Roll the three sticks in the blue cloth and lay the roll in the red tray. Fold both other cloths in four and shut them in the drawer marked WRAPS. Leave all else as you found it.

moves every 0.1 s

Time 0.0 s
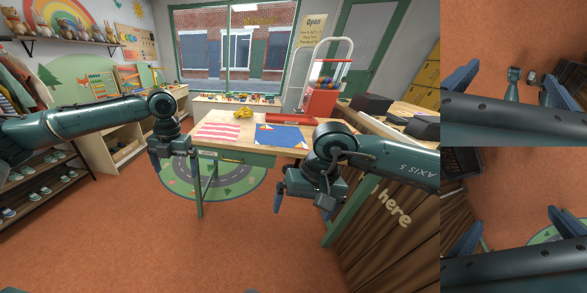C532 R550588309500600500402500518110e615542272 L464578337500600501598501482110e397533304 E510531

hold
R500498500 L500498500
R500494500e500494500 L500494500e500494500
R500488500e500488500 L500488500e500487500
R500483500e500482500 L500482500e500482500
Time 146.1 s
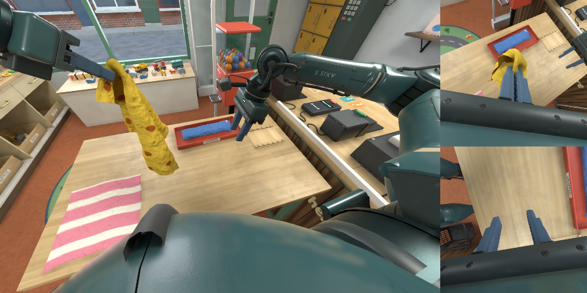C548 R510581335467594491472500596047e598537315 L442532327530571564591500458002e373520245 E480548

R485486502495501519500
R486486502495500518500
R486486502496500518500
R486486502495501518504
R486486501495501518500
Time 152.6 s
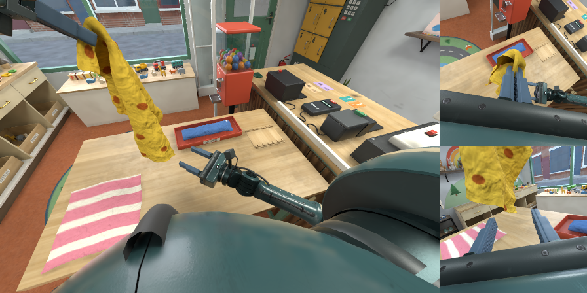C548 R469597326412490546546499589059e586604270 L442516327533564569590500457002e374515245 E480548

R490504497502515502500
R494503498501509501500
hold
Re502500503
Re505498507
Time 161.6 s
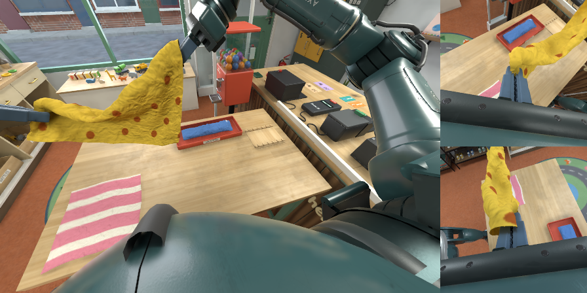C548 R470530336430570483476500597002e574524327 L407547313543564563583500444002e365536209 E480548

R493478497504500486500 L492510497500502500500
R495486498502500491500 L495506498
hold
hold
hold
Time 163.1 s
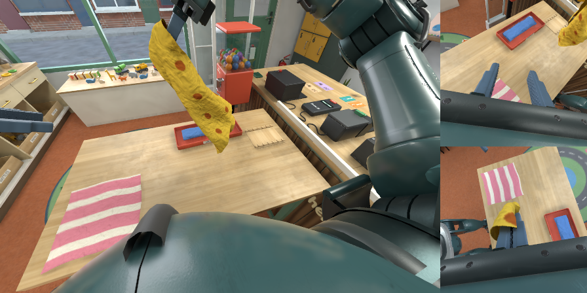C548 R468524335440579485476500597002e566515327 L405550312544564563582500443050e365536207 E480548

hold
hold
hold
hold
L499507493503505497505
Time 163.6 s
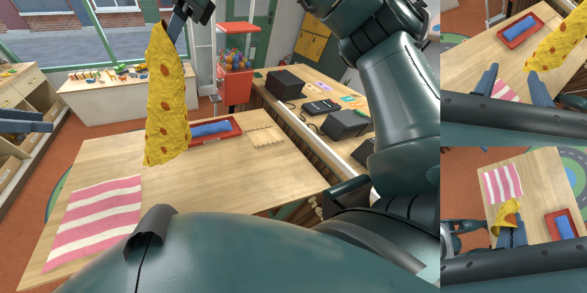C548 R468524336440579485476500597002e566515327 L405550312544564563582500443050e365536207 E480548

L499513487506510495510
L497515484507511494500
L498515486507511494500
L505518493506509495500
L512520501504508495500
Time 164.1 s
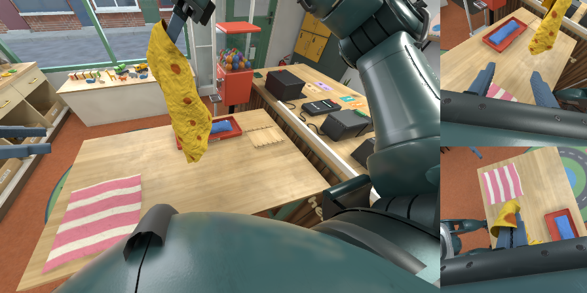C548 R468524336440579485476500597002e566515327 L405557306560553560571500429060e367538198 E480548

L515522505503507496500
L515523506503507496500
L515522505504507496500
L515522505504507496500
L515522505503507496500
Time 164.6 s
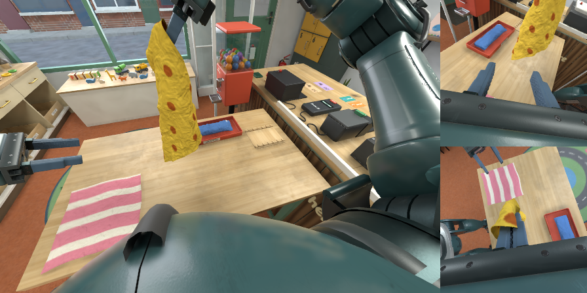C548 R468524336440579485476500597002e566515327 L414570309573543553559500419060e366542204 E480548

L515522505503506496500e499508517
L515522505503506496500e499507515
L514520505503506496500
L509513503502504497500
hold
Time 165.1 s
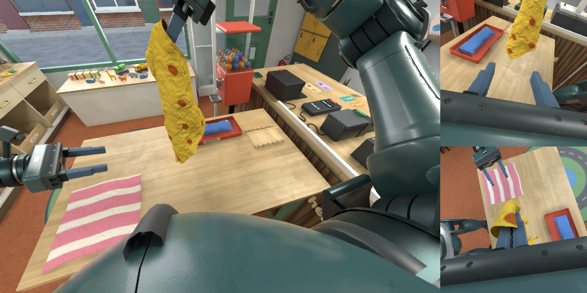C548 R468524336440579485476500597002e566515327 L421580311581534547550500413060e366546212 E480548

hold
hold
hold
E506499
E526495
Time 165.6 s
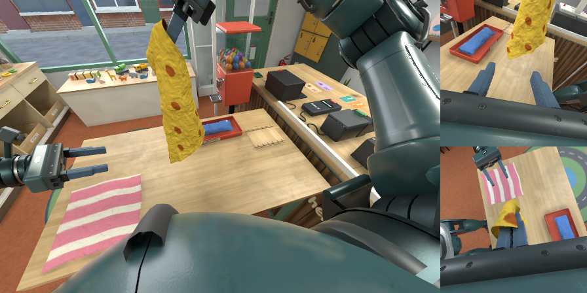C548 R469524336440579485477500597002e566515327 L421580311581534547550500413060e365546212 E480548

E554490
E576486
E579486
E560489
hold
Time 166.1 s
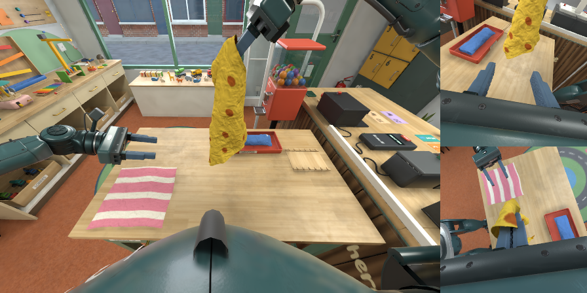C545 R505525339439579506510500600002e594517298 L452581331592534518519500402060e367548256 E499545

hold
hold
hold
hold
hold
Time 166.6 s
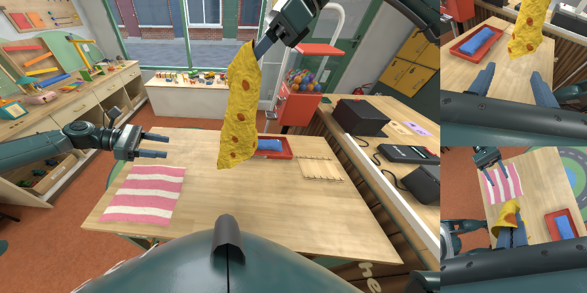C544 R510526338439579509515500599002e598517293 L457581333593534513514500401060e369548262 E502544

hold
hold
hold
hold
hold
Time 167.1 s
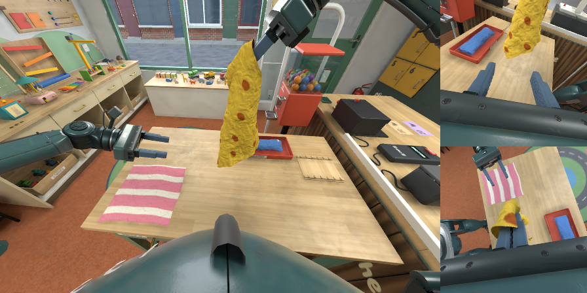C544 R510526338439579509515500599002e598517293 L457581333593534513514500401060e369548262 E502544

hold
hold
hold
hold
hold
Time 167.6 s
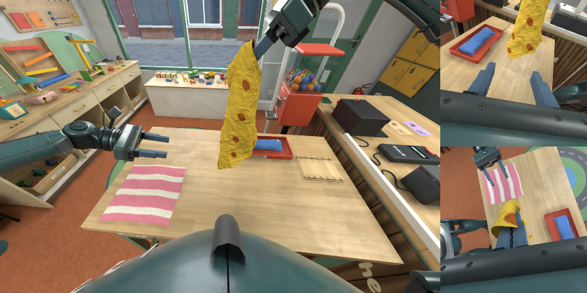C544 R510526338439579509515500599002e598517293 L457581333593534513514500401060e369548262 E502544

hold
hold
hold
hold
hold
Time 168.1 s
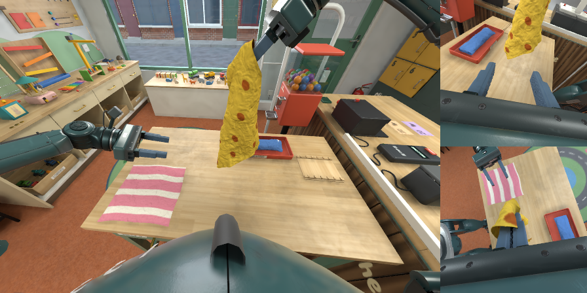C544 R510526338439579509515500599002e598517293 L457581333593534513514500401060e369548262 E502544

hold
hold
hold
hold
hold
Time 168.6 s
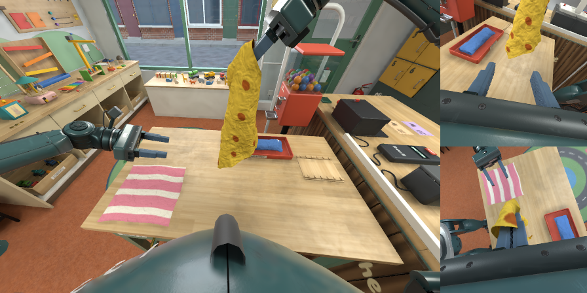C544 R510526338439579509515500599002e598517293 L457581333593534513514500401060e369548262 E502544

hold
R500499500496505500500
R500499500492511500500
R500499500490514499500
R500499500490515499500
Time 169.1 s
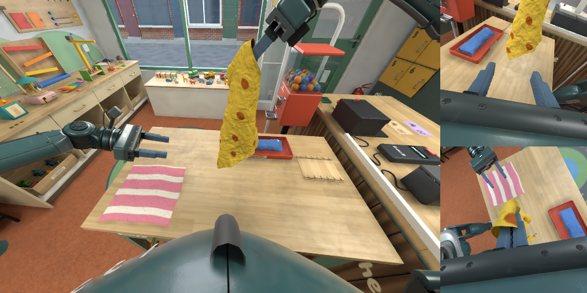C544 R510525338441580509528509596002e597515293 L457581333593534513514500401060e369548262 E502544

R500499500490515500500
R500500500490515500500
R500500500490514499500
R500499500490514499500
R500499500490515499500
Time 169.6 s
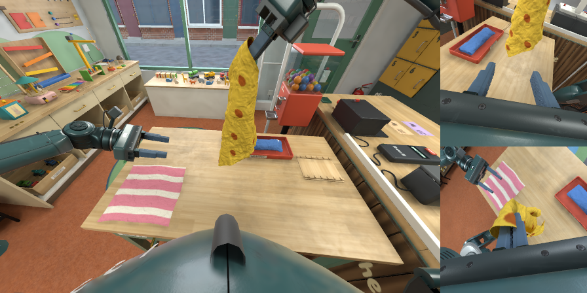C544 R510525338444582510550524583002e596512293 L457581333593534513514500401060e369548262 E502544

R501499500490515499500
R500499500490514500500
R500500500490514500500
R500500500490514499500
R500499500490515499500
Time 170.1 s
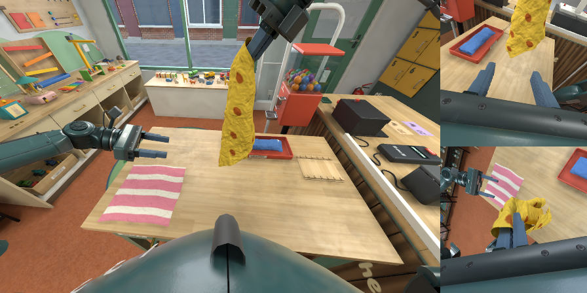C544 R510525338448585508570537561002e594509292 L457581333593534513514500401060e369548262 E502544

R500499500490515499500
R500499500491514500500
R500499500491514500500
R500499500491515500500e499493497
R500500500492516500500
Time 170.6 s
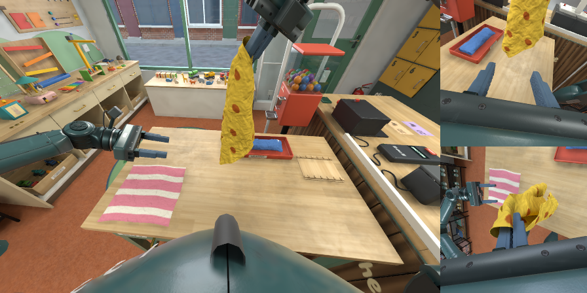C544 R510525338451587507584545529002e592506292 L457581333593534513514500401060e369548262 E502544

R500499500492516500500
R500499500492515500500
R500500500492515500500
R500500500492516500500
R500499500492515501500
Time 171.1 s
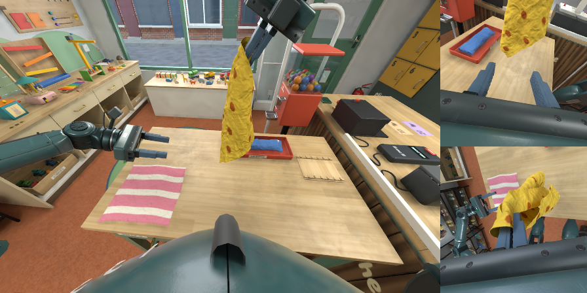C544 R510525338453588508588547500002e592503291 L457582333593534513514500401060e369548262 E502544

R500499500492515501500
R500500500491516500500
R500499500491515500500
R500499500492515500500
R500499500492515500500
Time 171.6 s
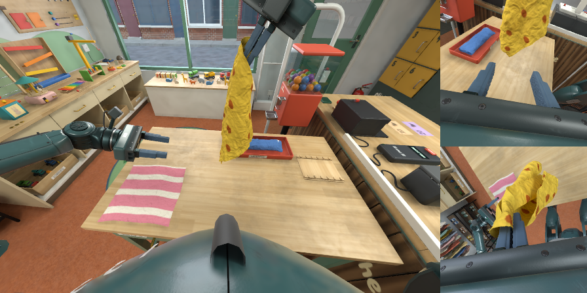C544 R510524338455589507582544464002e590501290 L457581333593534513514500401060e369548262 E502544

R500499500492515500500
R500499500492516500500e497493497
R500500500492515500500
R500500500495509501500
R500500500
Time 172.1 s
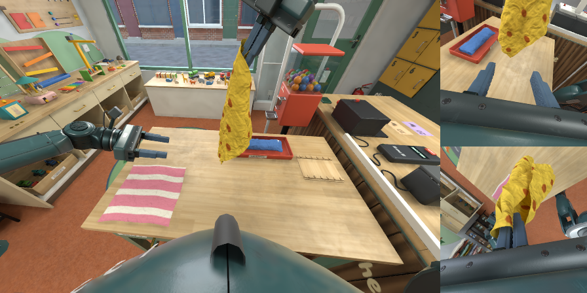C544 R510524338457590506570538439002e589499289 L457581333593534513514500401060e369548262 E502544

hold
hold
hold
hold
hold
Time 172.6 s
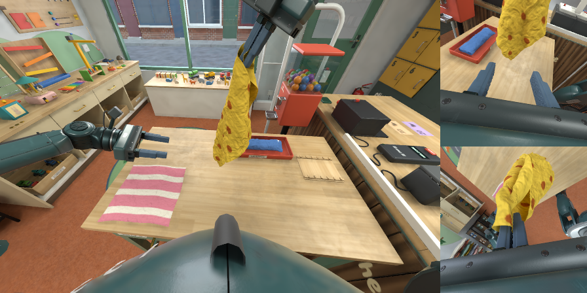C544 R510524338456590506570538439002e589499289 L457581333593534513514500401060e369548262 E502544

hold
hold
hold
hold
hold
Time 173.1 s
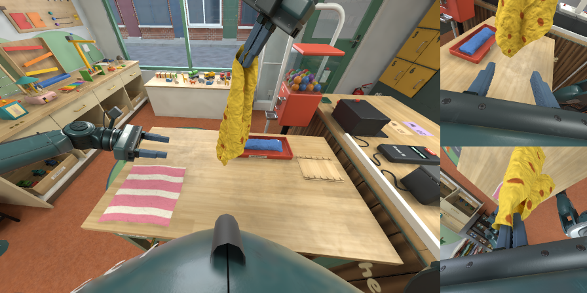C544 R510524338456590506570538440002e589499289 L457581333593534513514500401060e369548262 E502544

hold
hold
hold
hold
hold
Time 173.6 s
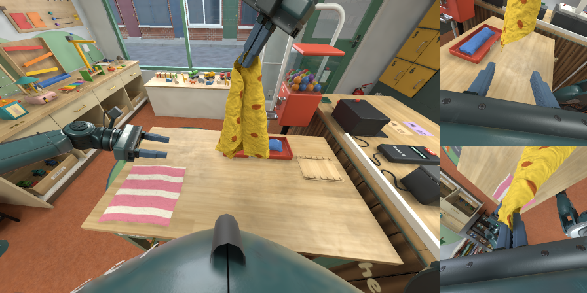C544 R510524338456590506570538440002e589499289 L457581333593534513514500401060e369548262 E502544

hold
hold
hold
hold
hold
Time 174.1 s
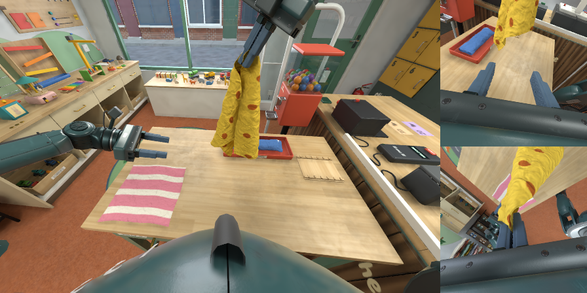C544 R510524338456590506570538440002e589499289 L457581333593534513514500401060e369548262 E502544

hold
hold
hold
hold
hold
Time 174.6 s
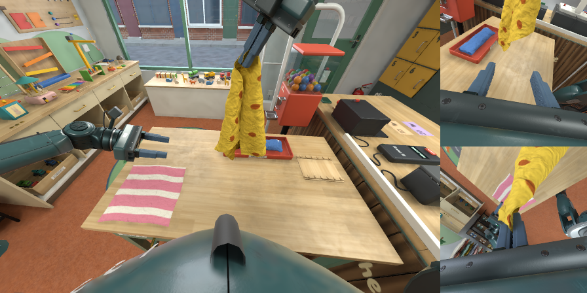C544 R510524338456590506570538440002e589499289 L457581333593534513514500401060e369548262 E502544

hold
hold
hold
hold
hold
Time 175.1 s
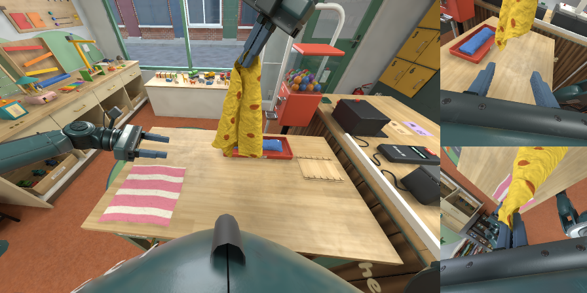C544 R510524338456590506570538440002e589499289 L457581333593534513514500401060e369548262 E502544

hold
hold
hold
hold
hold
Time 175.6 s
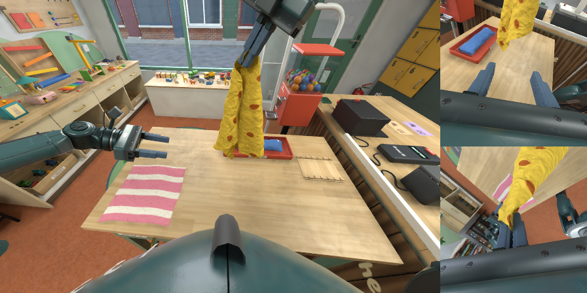C544 R510524338456590506570538440002e589499289 L457581333593534513514500401060e369548262 E502544

hold
hold
hold
hold
hold
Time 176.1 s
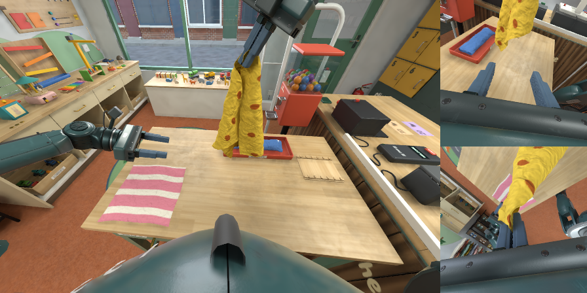C544 R510524338456590506570538440002e589499289 L457581333593534513514500401060e369548262 E502544

hold
hold
hold
hold
hold
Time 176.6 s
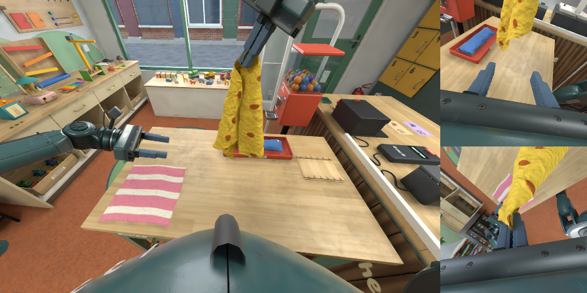C544 R510524338456590506570538440002e589499289 L457581333593534513514500401060e369548262 E502544

hold
hold
hold
hold
hold
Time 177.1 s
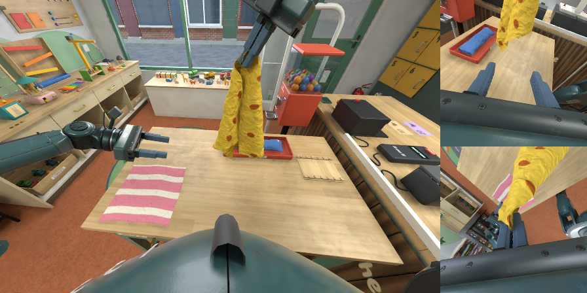C544 R510524338456590506570538440002e589499289 L457581333593534513514500401060e369548262 E502544

hold
hold
hold
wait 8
L509503496501495499500
L518507491501490497500
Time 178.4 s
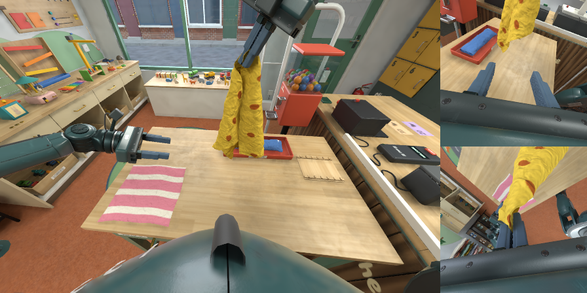C544 R510524338456590506570538440002e589499289 L460582332593533518519500402060e368548261 E502544

L521509488501488497500
L520508489501487497500
L520508490501487497500
L520508489501487497500
L520508489501487497500
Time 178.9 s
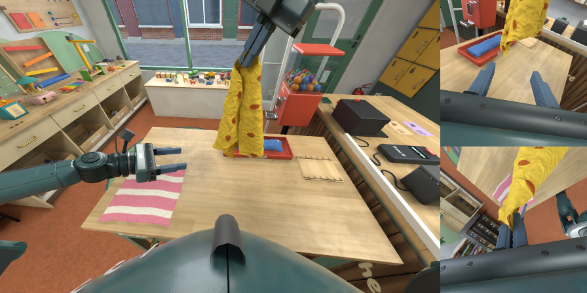C544 R510524338456590506570538440002e589499289 L471587326588527540542500409060e367550257 E502544

L519508489501487497500
L520507492502488498500e505514508
L521507495502489498500e508513516
L522506496502490498500e510513520
L521507496501490498500
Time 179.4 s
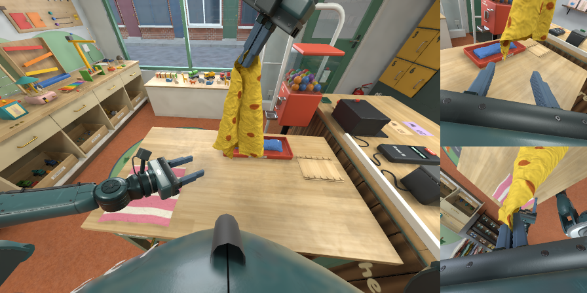C544 R510524338456590506570538440002e589499289 L482590322578521558560500420060e371558263 E502544

L520507496501490499500
L521508495501490499500
L521508495502489499500
L519506495502490499500
L512504497501494499500
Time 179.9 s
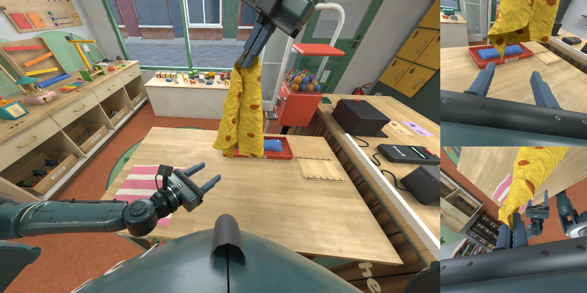C544 R510524338456590506570538440002e589499289 L493594320567518572573500432060e381572273 E502544

hold
hold
hold
L506497503502505497495
L511494506503509495491
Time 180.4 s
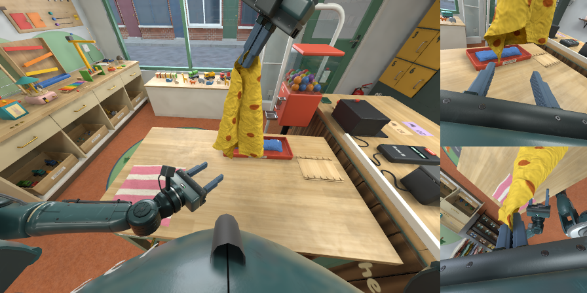C544 R510524338456590506570538440002e589499289 L495593321570514570571499429060e382573274 E502544

L513494507504511494500
L514493506505512493486
L514493505504512493500
L513493505504512494485
L513493505505512494500
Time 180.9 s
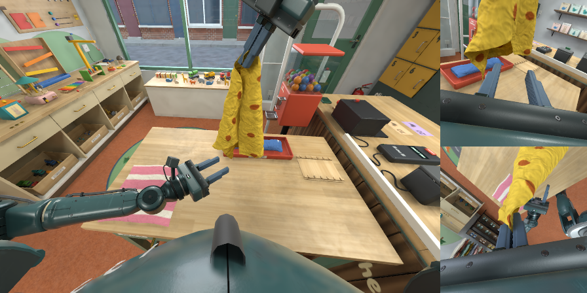C544 R510524338456590506570538440002e589499289 L502590324584500554554499416042e384576273 E502544

L513494505504511494496
L510496506503509495500e509514499
L508496505503508495500e505492517
L508495503503508495500e503482524
L505496500502506497500
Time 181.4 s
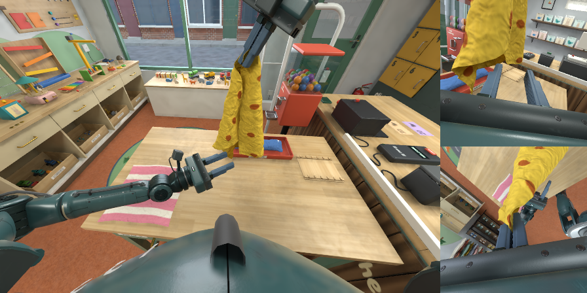C544 R510524338456590506570538440002e589499289 L507588327591490539540500408038e388578277 E502544

L502498499
hold
hold
L503500502
L506499504
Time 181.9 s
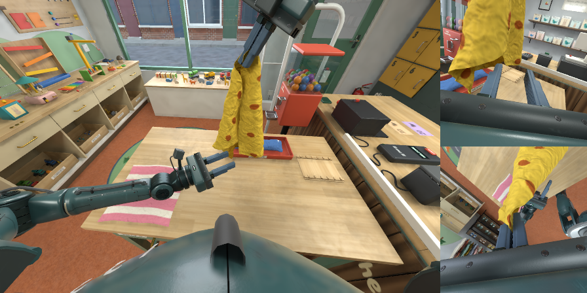C544 R510524338456590506570538440002e589499289 L508587327592490538539500408038e389577278 E502544

L507499505
L506499505
L506499506
L506499506
L508499505
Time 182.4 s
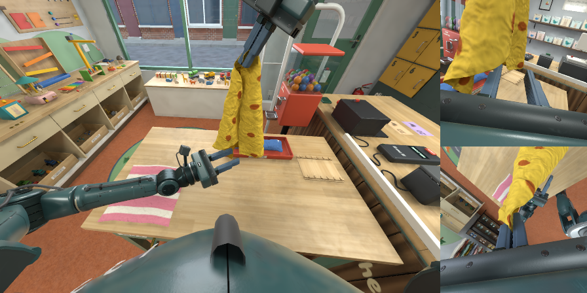C544 R510524338456590506570538440002e589499289 L512587330592490538539500408038e392579281 E502544

L509499504
L509499504
L509499504
L509499503
L509499503
